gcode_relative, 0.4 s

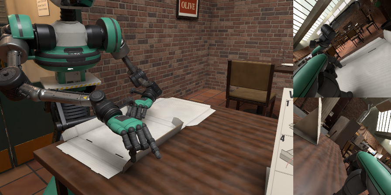R 734 -11 861, 53 9 -85, 83 14 53, 71, tips 15 -13 123, 15 102 125, 6 44 74, -10 40 66, -21 39 59. L 471 100 819, 29 -47 -84, -44 71 -55, 45, tips 15 -6 124, 15 -90 126, 6 -44 74, -10 -40 66, -21 -39 59. Base. Camera 1142 -278 1182, -79 53 -30, 56 83 0

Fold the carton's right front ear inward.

T1 G91 G1 X-50.2 Y-3.7 Z-6.9 A0.0 B0.0 C0.0 S70.9
T2 G91 G1 X-0.1 Y-0.3 Z-6.2 A0.0 B0.0 C0.0 S51.8
T2 M100 (thumb) 1.2 3.2 -0.5
M100 (base) -0.1 0.1 0.0
